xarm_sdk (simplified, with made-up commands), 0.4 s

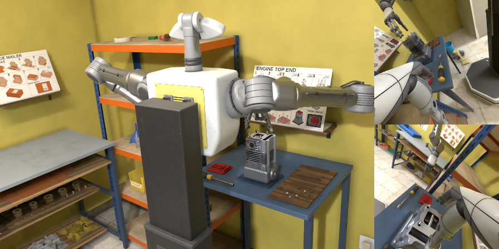R 467 -30 261, 1 0 -100, 4 100 0, 104, tips 9 -10 133, 25 112 135, 7 113 135, -11 43 74. L 311 359 117, 0 0 -100, -30 95 0, 74, tips 9 10 133, 16 -112 134, 6 -47 81, -11 -43 72. Base. Camera -934 -777 817, 73 61 -31, 62 -78 -8
right.set_servo_cartesian([467.0, -30.3, 261.1, -179.8, 0.7, 177.8])
right.set_gripper_position(850)
right.move_thumb(8.8, -9.8, 133.1)
right.move_index(25.5, 112.4, 134.5)
right.move_middle(6.7, 112.7, 135.0)
right.move_ring(-10.7, 42.7, 73.6)
left.set_servo_cartesian([311.1, 359.4, 116.5, 179.8, 0.1, -162.5])
left.set_gripper_position(604)
left.move_thumb(8.7, 10.2, 133.0)
left.move_index(16.4, -112.5, 134.2)
left.move_middle(6.2, -46.8, 80.7)
left.move_ring(-10.7, -43.4, 71.9)
base.move(0.0, 0.0, 0.0)

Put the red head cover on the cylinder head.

right.set_servo_cartesian([467.0, -30.9, 261.1, -179.9, 0.7, 177.8])
right.move_thumb(9.0, -9.2, 132.9)
right.move_index(25.3, 112.8, 134.3)
right.move_middle(6.8, 112.5, 134.9)
right.move_ring(-11.1, 43.0, 71.3)
left.set_servo_cartesian([311.3, 359.1, 116.8, 179.8, 0.1, -162.5])
left.set_gripper_position(606)
left.move_thumb(8.8, 10.4, 133.3)
left.move_index(16.6, -112.6, 134.2)
left.move_ring(-10.7, -43.4, 71.8)
base.move(-53.9, 6.8, 0.1)
